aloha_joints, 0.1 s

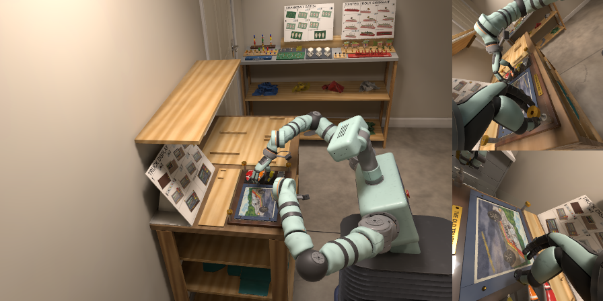R joints 111 74 -68 112 110 -73 48, 570 -121 66, 1 0 -100, 77 64 1, 30, tips 13 20 103, 20 63 105, 5 62 105. L joints 107 76 -55 122 130 -78 27, 465 93 92, 0 1 -100, -34 94 1, 17, tips 13 -23 104, 20 -53 106, 5 -52 105. Torso joints 87. Base. Camera 347 1222 1085, 23 -82 -53, -97 -21 -10
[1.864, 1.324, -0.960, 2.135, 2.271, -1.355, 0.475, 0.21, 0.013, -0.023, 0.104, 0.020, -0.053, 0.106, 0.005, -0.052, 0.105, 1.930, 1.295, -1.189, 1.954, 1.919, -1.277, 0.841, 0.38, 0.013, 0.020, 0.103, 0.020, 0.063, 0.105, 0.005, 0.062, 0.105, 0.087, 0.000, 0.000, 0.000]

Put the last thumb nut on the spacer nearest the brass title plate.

[1.853, 1.315, -0.964, 2.137, 2.250, -1.346, 0.474, 0.02, 0.014, -0.034, 0.101, 0.019, -0.045, 0.103, 0.005, -0.047, 0.103, 1.919, 1.291, -1.198, 1.956, 1.908, -1.276, 0.840, 0.42, 0.012, 0.017, 0.104, 0.020, 0.062, 0.105, 0.005, 0.062, 0.105, 0.086, 0.000, 0.000, 0.000]
